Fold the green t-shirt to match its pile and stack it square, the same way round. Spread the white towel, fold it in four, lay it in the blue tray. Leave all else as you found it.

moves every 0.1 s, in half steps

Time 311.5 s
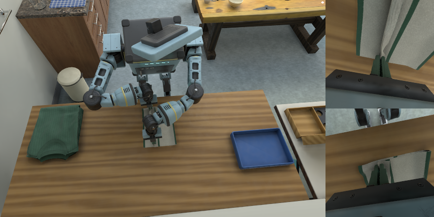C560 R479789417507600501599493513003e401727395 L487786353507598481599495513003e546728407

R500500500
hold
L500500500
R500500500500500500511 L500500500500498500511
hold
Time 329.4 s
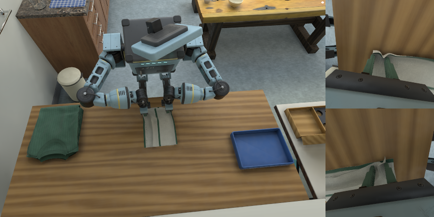C560 R469792408502600500488500599027e393724398 L509791414498600500511501401028e587735419

R500506492500502500494 L503506491497500500494
R500506492 L503506491
R500506494500500500495 L503506491500500500493
R500506492 L501506490
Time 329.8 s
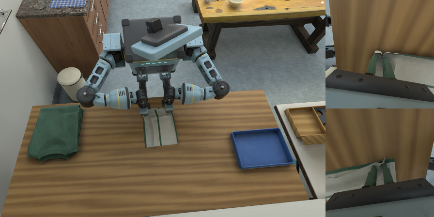C560 R469792407502600500489500599017e393724398 L509791413498600500511500401017e587735419

R500506492501500501493 L503506491500498500493
R500506492 L503506491
R499506493 L503506491
R500506494500500500494 L501506493499500499494
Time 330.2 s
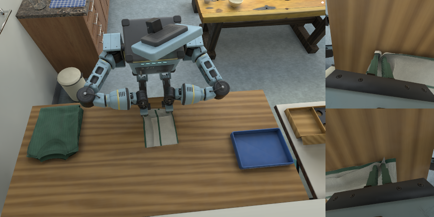C560 R469792406502600501488500599006e393723398 L509791412498600500511500401006e587735419

R499506496500500500494 L503506494499500499494
hold
R499506499
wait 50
R499500501
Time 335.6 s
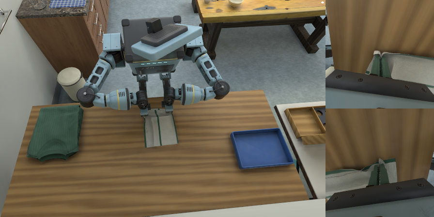C560 R469792406502600501488500599004e393724398 L509791411498600499511500401004e587735419

R497496506
R496496510
R496496513500500500512
R497496514e501492499
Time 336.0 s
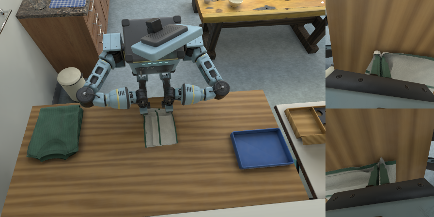C560 R469791408502600501489500599012e393723398 L509791411498600499511500401004e587735419

R499498516500500500531
R499500518
R497500520500500500523
R497498520
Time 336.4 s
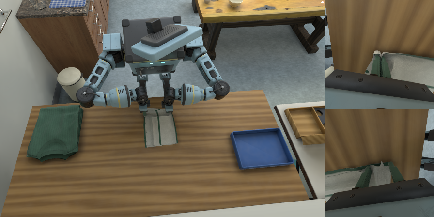C560 R468791412502600500489500599052e393723398 L509791411498600499511500401004e587735418

R497496517500500500506
R500492511
R500486506
R503478497
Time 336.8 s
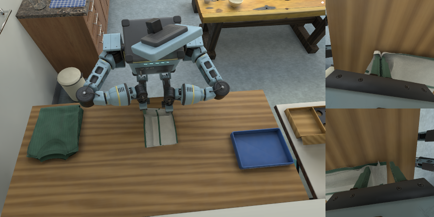C560 R468789415502600500489500599056e393722398 L509791411498600499511500401004e587735418

R504474487500500500490
R505476477
R507484470501500501495
R508496472
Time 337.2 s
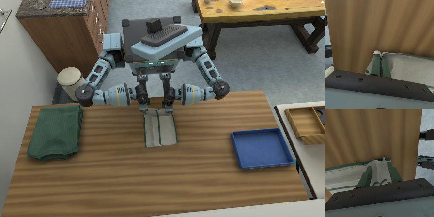C560 R469784409502600501489499599044e393719397 L509791411498600499511500401004e587735418

R507506479
R503506489
hold
hold
R501504499
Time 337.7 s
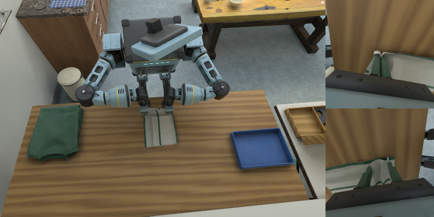C560 R470785407502600501489499599044e393719397 L509791411498600499511500401004e587735418

R501510499
R504516499
R506518497
R504520496
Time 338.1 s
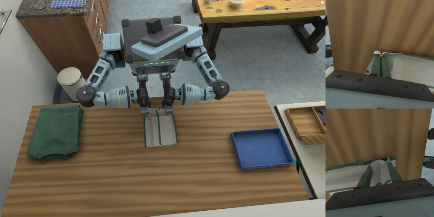C560 R471787407502600501489499599044e394721397 L509791411498600499511500401004e587735418

R504520496
R503514497
R503508497
hold
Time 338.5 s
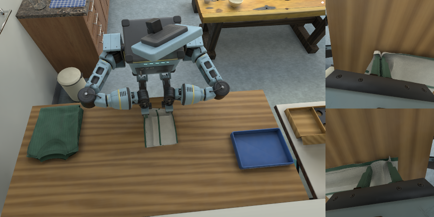C560 R471791406502600501489499599044e395723397 L509791411498600499511500401004e587735418

R501502499
hold
hold
R500502500
R500504500e501494499
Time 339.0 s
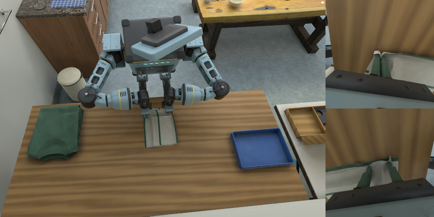C560 R471791406502600501489499599044e395723397 L509791411498600499511500401004e587735418

R500506500
R500508500
R500508500
R500506500
R500508500
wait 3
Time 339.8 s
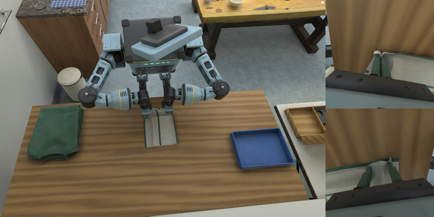C560 R471792406502600500489500599044e395723397 L509791411498600499511500401004e587735418

R500508500500500500494
R500508497
R500508494500500500490
R501508493
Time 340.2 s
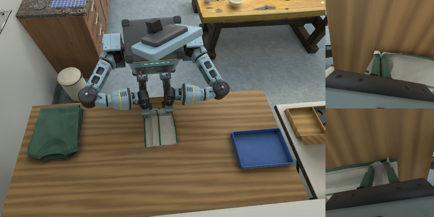C560 R471792406502600500488500599033e395723397 L509791411498600499511500401004e587735418

R500508492500500500495
R500508492
R500508492500500500494
R500508492
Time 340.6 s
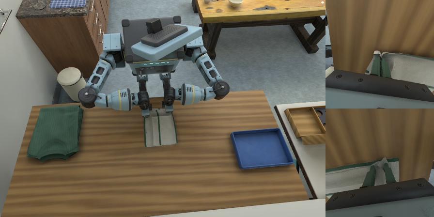C560 R472792405502600500488500599024e395723397 L509791411498600499511500401004e587735418

R500508494
R500508494
hold
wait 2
R500508497500500500495
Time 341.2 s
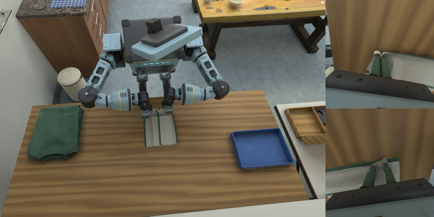C560 R472792404502600500488500599024e395723397 L509791411498600499511500401004e587735418

R500508494500500500490
R500508492500500500490
R500508492500500500490
hold
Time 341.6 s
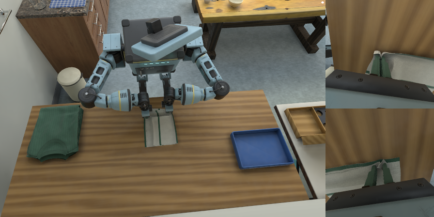C560 R472792403502600500488500599017e395723397 L509791411498600499511500401004e587735418

R500508494500502500491
R500508492500502500492
R500508492500500500493
R500508494500500500493
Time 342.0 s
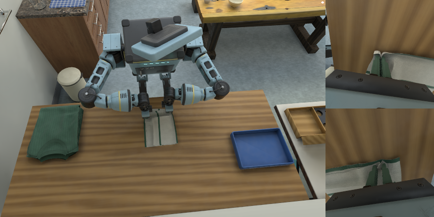C560 R472792402502600500489500599013e395723397 L509791411498600499511500401004e587735418

R500508497500500500493
hold
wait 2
R499508499500500500490
hold
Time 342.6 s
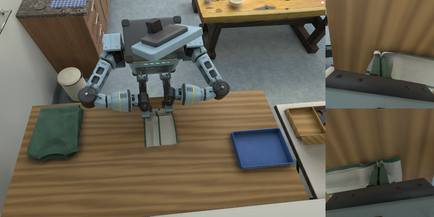C560 R472792402502600500488500599003e395723397 L509791411498600499511500401004e587735418

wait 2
R500504500 L503502500
R500500500 L503498500
R500492500 L501490499
R499486501 L501484499e500484497
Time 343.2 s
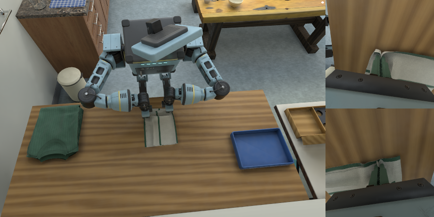C560 R472791402502600500488500599003e395723397 L509790411498600499511500401003e587734418

R499482501 L500480500
R499482501 L500482500
R499486501 L500486500
R500492500 L500492500
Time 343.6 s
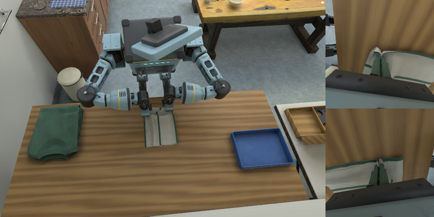C560 R472787402502600500488500599003e395721397 L509785411498600499512500401003e587732418

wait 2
R500500500
hold
R500506500
R500514500
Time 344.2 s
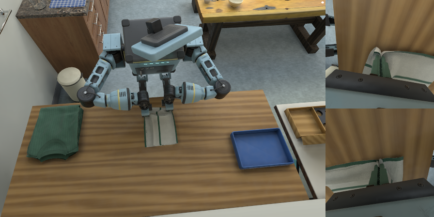C560 R472788402502600500489500599003e395721397 L509785411498600499511500401003e587731418

R500516500
R500514503497500500513
R500508508
R499504513497500500529
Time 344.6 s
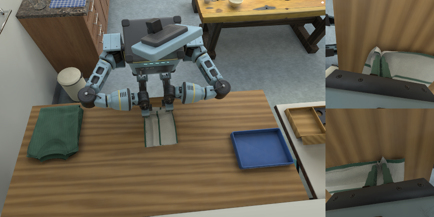C560 R472791403502600499489501599016e395722397 L509785411498600499511500401003e587731418

R500502517
R500502520500500500524
R499500521
R499500521500500500514 L500498500
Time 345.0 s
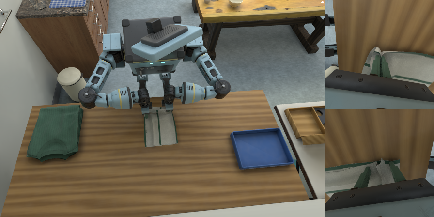C560 R472791408502600498488502599060e396723397 L509785411498600499511500401003e587731418

R497500517
R497500511
R500502506
R501504501
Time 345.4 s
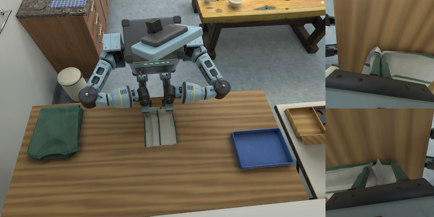C560 R472791410502600498488502599063e396723397 L509785411498600499511500401003e587731418

hold
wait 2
R500502500
R500504500
R500508500
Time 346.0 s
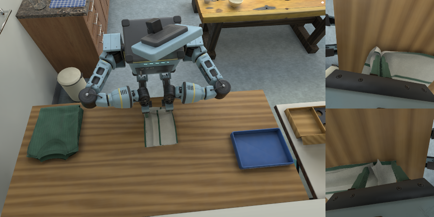C560 R472791410502600498488502599063e396724397 L509785411498600499511500401003e587731418

R500510500
R500508500
hold
R500508500
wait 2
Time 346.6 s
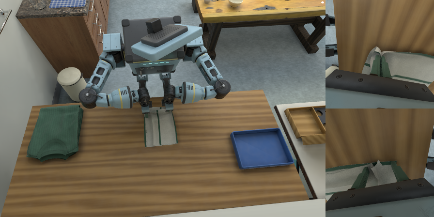C560 R472792410502600499488502599063e396724397 L509785411498600499511500401003e587731418

R500508497500500500493
R500508494500500500490e499494499
R500508492499500499490e500496500
R500508494500500500490
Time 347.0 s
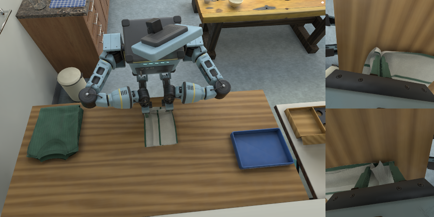C560 R472792409502600498488502599046e396723397 L509785411498600499511500401003e587731418

R500508492
R500508492500500500495
R500508492
R499508493499502499494
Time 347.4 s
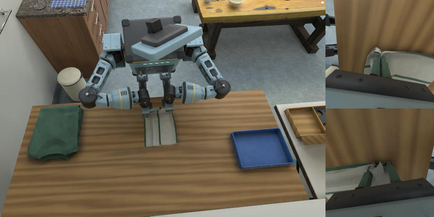C560 R472792408502600498488502599039e396723397 L509785411498600499511500401003e587731418

R500508492
R499508493499500501500
R500508494
hold
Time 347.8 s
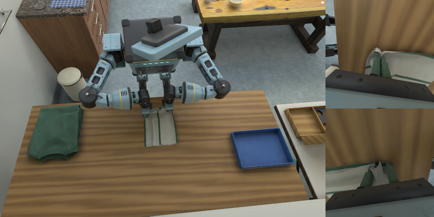C560 R472792406502600498489503599033e396723396 L509785411498600499511500401003e587731418

hold
R500508494500500500493
R500508492499500499490
R499508493499500499494
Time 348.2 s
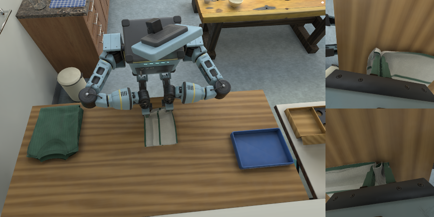C560 R472792405502600497489503599022e396723396 L509785411498600499511500401003e587731418

R499508493497500500490
R500508492
R500508492500500500495
R500508492
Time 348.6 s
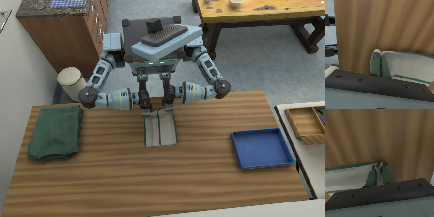C560 R472792404502600497488504599015e396723396 L509785411498600499511500401003e587731418

R500508492500500500492
R500508492500500500493
R499508493500500500495
hold
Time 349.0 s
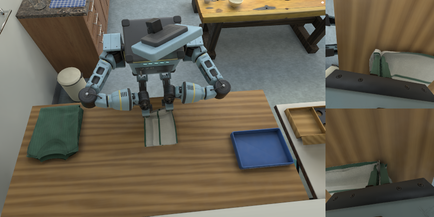C560 R472792403502600497488504599004e396723397 L509785411498600499511500401003e587731418

hold
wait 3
R499502499 L500498500
R499492499501500501500 L500494500
R499478499504500501500 L500486497
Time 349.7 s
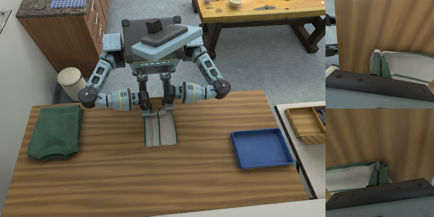C560 R472791402502600497488503599004e396722396 L509784411498600499511500401003e587731418

R499466499 L500482497
R499462499504500501500 L501476496
R499462496506500500500 L501472493503500500500
R500468489506500500500 L503472486
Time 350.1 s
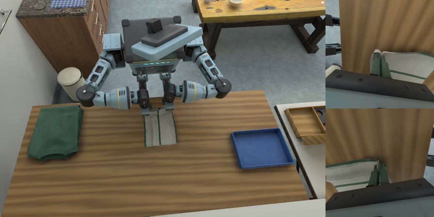C560 R472784402502600500488500599004e395719397 L509779410498600500511500401003e587728417

R501474482 L504472479503500500500
R501478479503500500500 L504474473503500500500
R500480477 L505476472503500500500
R500484475503500500500e500484500 L505480469
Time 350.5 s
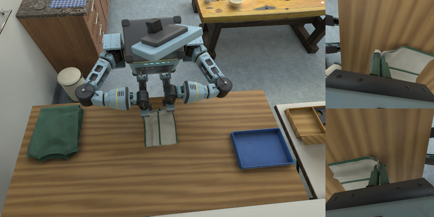C560 R472778398502600503488498599004e395716397 L510773405498600502511502401003e587725417

R500486472503500500500 L505484466503500500500
R501490473504500501500 L505488466503500500500
R501492473 L505490466503500500500
R503492472504500501500 L507490465504500501500
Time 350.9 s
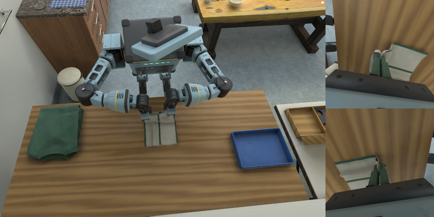C560 R472776391501600505488495599004e396714396 L511770397498600505511505401003e586723416

R501494470 L507492465504500501500
R503496472503500500500 L505496463503500500500
R501496473503500500500 L504496465503500500500e491488494
R500498480503500500500 L504498473
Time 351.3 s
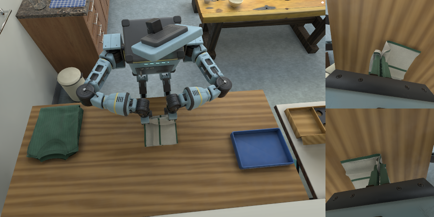C560 R473775384501600508488492599004e397714396 L513769389497600508511508401003e585722415

R500500489503500500500 L504500484501500499500
R500500494 L503500494
hold
hold
hold
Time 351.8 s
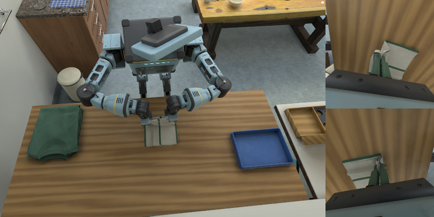C560 R473775383501600509488491599004e398714396 L513769387497600508511509401003e584721415

R499502496501500501500 L503502494
R500504492 L504506487503500500500
R501508484506500500500 L504510479506500500500
R503510480508500500500 L505512474508500500500
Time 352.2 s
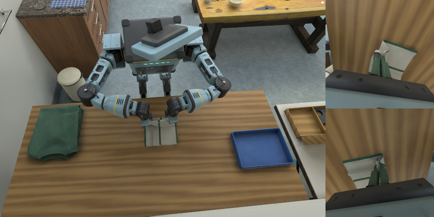C560 R473775382501599510488490599004e399715395 L513770385497599510511510401003e583722414

R501510479507500501500 L505516472508500500500
R501512479507500501500 L507518473508500500500
R501514479509500503500 L507518473508500500500
R503514480509500503500 L505520474507500501500
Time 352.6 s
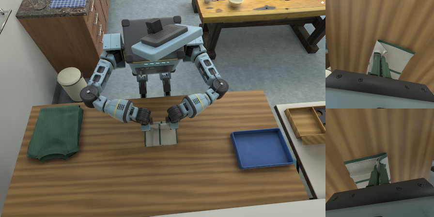C560 R474778377500599517489483598004e402717394 L514773379496598517511517402003e580724413

R501516482507500501500 L507522476506500500500
R501516482506500500500 L507522476506500500500
R501518482506500500500 L505524477506500500500
R500518483506500500500e514504497 L505526477504500499500
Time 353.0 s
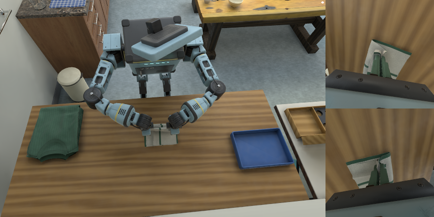C560 R474781373500598521489479597004e406720394 L515777374495598521511521403003e576727412

R500520483506500503500 L507528479504500499500
R498518484504500501500 L505528483506500500500
R498516490504500501500 L504522487504500499500
R499510493 L503514491
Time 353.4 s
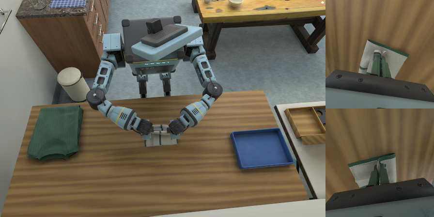C560 R475786370499597525489475596004e409722393 L516783370495597525511526404003e573729411

L504508496
hold
hold
R497496503 L504494504
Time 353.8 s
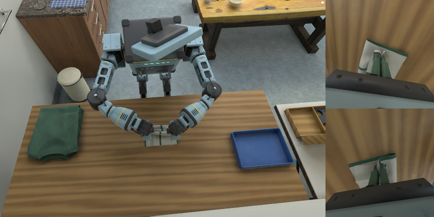C560 R475786369499597526489475596004e409722393 L516784369495597525511525404003e572729411

R497490506497500500500 L502486510497500497500
R497484511493500499500 L500478517493500499500
R496480518490500499500 L500474523490500499500
R496478521489500500500 L500472525489500497500e528480508
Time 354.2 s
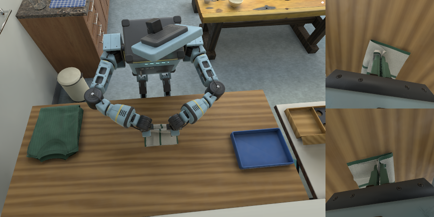C560 R474783372500598521489479597004e406720394 L516780372495598520511521403003e576728412

R496480521489500500500 L499472530489500497500e528478508
R496484524490500499500 L499476533490500499500
R496486527490500499500 L499484535490500499500
R496486527489500500500 L498484537489500497500
